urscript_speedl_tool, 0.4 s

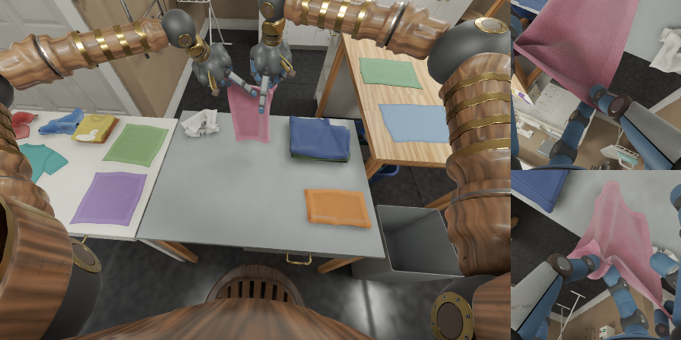R 50 498 682, 1 98 21, -97 -4 24, 0, tips 0 -5 178, 116 0 177, 6 15 178, -115 0 177. L -103 498 695, 30 84 45, -48 54 -69, 0, tips 0 3 181, 115 0 177, -4 -15 181, -115 0 177. Base. Head 5 58. Camera 1672, 0 85 52, 100 0 0

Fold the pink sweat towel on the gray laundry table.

speedl(in_tool([-0.125, 0.020, 0.047, -0.03, -0.12, 0.25]), a=5) # right
rq_move(255) # right
set_thumb([0.000, 0.000, 0.000]) # right
set_index([0.000, 0.000, 0.000]) # right
set_middle([0.000, 0.000, 0.000]) # right
set_ring([0.000, 0.000, 0.000]) # right
speedl(in_tool([-0.063, -0.089, 0.080, 0.07, -0.04, -0.05]), a=5) # left
rq_move(254) # left
set_thumb([0.000, 0.000, 0.000]) # left
set_index([0.000, 0.000, 0.000]) # left
set_middle([0.000, 0.000, 0.000]) # left
set_ring([0.000, 0.000, 0.000]) # left
set_base([0.000, 0.000, 0.000])
set_head([0.00, 0.00])
